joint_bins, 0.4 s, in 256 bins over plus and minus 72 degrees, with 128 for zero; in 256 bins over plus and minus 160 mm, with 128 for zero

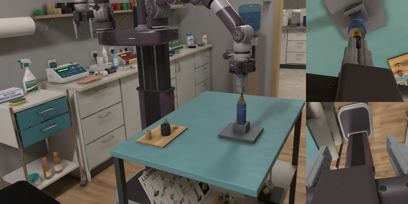R joints -23 6 14 119 0 42 23, 344 -66 444, 0 0 -100, 0 -100 0, 94. L joints 69 70 12 51 0 46 -16, 250 684 203, -1 -1 -100, 80 -60 0, 6. Torso joints 978. Base. Camera 1405 1013 537, -79 -53 -30, -53 84 -7

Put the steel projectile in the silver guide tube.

128 128 128 128 128 128 128 255 128 133 128 125 128 127 128 0 128 128 128 128
